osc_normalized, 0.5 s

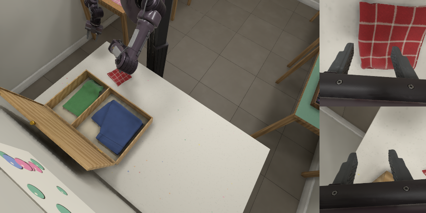R 357 -175 176, 41 0 -91, -80 48 -35, 50. L 231 95 62, 5 1 -100, 98 19 5, 60. Base. Camera 477 921 1208, -27 -33 -90, -88 48 9

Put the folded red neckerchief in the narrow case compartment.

[0.000, 0.000, 0.000, 0.000, 0.000, 0.000, 0.09, -0.006, 0.001, -0.129, 0.002, 0.001, -0.015, -0.09, 0.000, 0.000, 0.000]
